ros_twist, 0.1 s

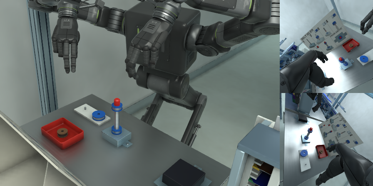R 506 -83 186, 3 3 -100, 83 56 4, 96, tips 15 -12 123, 24 105 124, 7 106 125, -10 40 66, -22 39 60. L 520 184 239, -3 1 -100, -98 19 3, 62, tips 15 -8 124, 24 -86 125, 7 -85 125, -10 -41 63, -22 -40 57. Camera 1181 540 588, -76 -42 -49, -50 86 5

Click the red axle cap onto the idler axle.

right_twist: {linear: {x: 0.000, y: 0.000, z: 0.000}, angular: {x: 0.00, y: 0.00, z: 0.00}}
right_gripper: {position: 0.096}
right_thumb: {thumb_x: 0.000, thumb_y: 0.000, thumb_z: 0.000}
right_index: {index_x: 0.000, index_y: 0.000, index_z: 0.000}
right_middle: {middle_x: 0.000, middle_y: 0.000, middle_z: 0.000}
right_ring: {ring_x: 0.000, ring_y: 0.000, ring_z: 0.000}
right_little: {little_x: 0.000, little_y: 0.000, little_z: 0.000}
left_twist: {linear: {x: -0.082, y: 0.115, z: 0.076}, angular: {x: 0.00, y: 0.00, z: 0.00}}
left_gripper: {position: 0.092}
left_thumb: {thumb_x: 0.000, thumb_y: 0.054, thumb_z: -0.004}
left_index: {index_x: 0.000, index_y: -0.049, index_z: 0.001}
left_middle: {middle_x: 0.000, middle_y: -0.057, middle_z: 0.001}
left_ring: {ring_x: 0.000, ring_y: 0.000, ring_z: 0.000}
left_little: {little_x: 0.000, little_y: 0.000, little_z: 0.000}
